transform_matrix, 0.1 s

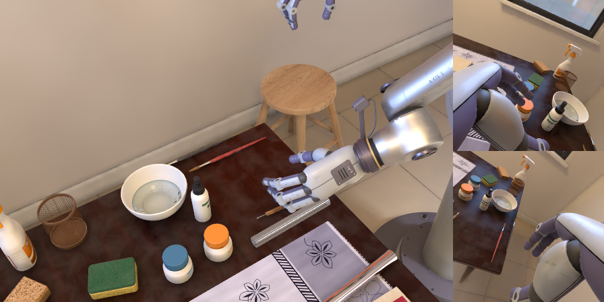R 511 0 314, 0 0 -100, 91 41 0, 63, tips 16 13 137, 26 93 138, 5 92 138, -11 30 89. L 553 353 187, 70 -44 -56, -52 -85 1, 66, tips 17 -9 137, 26 -91 138, 6 -92 138, -15 -92 134. Camera 531 990 901, 14 -69 -71, -99 -12 -7
right matrix: -0.409 0.913 0.001 0.511 0.913 0.409 -0.001 0.000 -0.001 0.000 -1.000 0.314; gripper: 0.063; thumb: 0.016 0.013 0.137; index: 0.026 0.093 0.138; middle: 0.005 0.092 0.138; ring: -0.011 0.030 0.089
left matrix: 0.482 -0.522 0.703 0.553 -0.284 -0.853 -0.439 0.353 0.829 0.012 -0.560 0.187; gripper: 0.066; thumb: 0.017 -0.009 0.137; index: 0.026 -0.091 0.138; middle: 0.006 -0.092 0.138; ring: -0.015 -0.092 0.134

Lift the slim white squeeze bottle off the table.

right matrix: -0.409 0.912 -0.001 0.511 0.912 0.409 -0.001 0.000 0.000 -0.001 -1.000 0.314; gripper: 0.056; thumb: 0.016 0.016 0.137; index: 0.026 0.088 0.138; middle: 0.005 0.086 0.138; ring: -0.011 0.031 0.089
left matrix: 0.468 -0.404 0.786 0.584 -0.178 -0.914 -0.363 0.332 0.866 0.030 -0.499 0.164; gripper: 0.058; thumb: 0.017 -0.013 0.137; index: 0.026 -0.087 0.138; middle: 0.005 -0.088 0.138; ring: -0.016 -0.088 0.134
